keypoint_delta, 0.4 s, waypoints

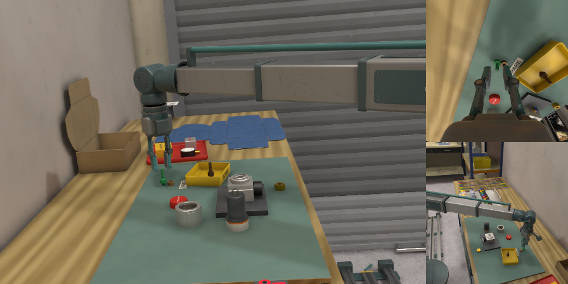R -168 371 1187, 0 100 0, 90 0 43, 24. Camera 447, -2 26 96, 100 8 0

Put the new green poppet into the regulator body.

R500514500
